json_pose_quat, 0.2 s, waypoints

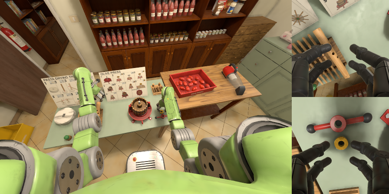R 490 -197 67, 0 0 -100, 7 100 0, 38, tips 19 -27 147, 18 27 147, -18 27 147, -18 -27 147. L 567 328 208, 0 0 -100, -40 -92 0, 34, tips 19 25 146, 18 -25 147, -18 -25 146, -18 25 146. Base. Head -5 56. Camera 105 -6 862, 55 -5 -83, -10 -100 0
{"right": {"position": [0.490, -0.197, 0.067], "rotation": [0.001, -0.037, -0.999, 0.002], "gripper": 0.038, "thumb": [0.019, -0.027, 0.147], "index": [0.018, 0.027, 0.147], "middle": [-0.018, 0.027, 0.147], "ring": [-0.018, -0.027, 0.147]}, "left": {"position": [0.567, 0.328, 0.208], "rotation": [0.000, 0.979, -0.206, 0.000], "gripper": 0.034, "thumb": [0.019, 0.025, 0.146], "index": [0.018, -0.025, 0.147], "middle": [-0.018, -0.025, 0.146], "ring": [-0.018, 0.025, 0.146]}, "base": [0.000, 0.000, 0.000], "head": [-0.095, 0.979]}

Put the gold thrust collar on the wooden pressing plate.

{"right": {"position": [0.490, -0.197, 0.066], "rotation": [0.000, -0.038, -0.999, 0.002]}, "left": {"rotation": [0.001, 0.979, -0.206, -0.001], "index": [0.018, -0.024, 0.146]}, "head": [-0.092, 0.978]}
